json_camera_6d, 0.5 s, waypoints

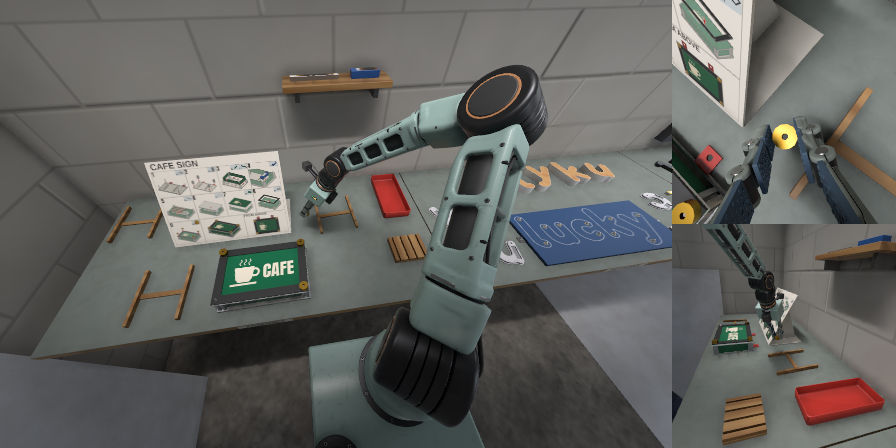R -108 -53 820, -43 38 82, 45 -70 56, 24. Base. Head -8 50. Camera 690, 0 -64 -77
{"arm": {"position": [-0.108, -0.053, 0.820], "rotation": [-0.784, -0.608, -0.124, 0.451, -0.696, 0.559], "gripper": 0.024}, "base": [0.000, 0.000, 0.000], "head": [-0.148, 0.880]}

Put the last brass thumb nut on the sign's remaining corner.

{"arm": {"position": [-0.226, 0.062, 0.703], "rotation": [-0.870, -0.224, -0.440, -0.117, -0.772, 0.625], "gripper": 0.001}, "base": [0.000, 0.000, 0.000], "head": [-0.147, 0.879]}
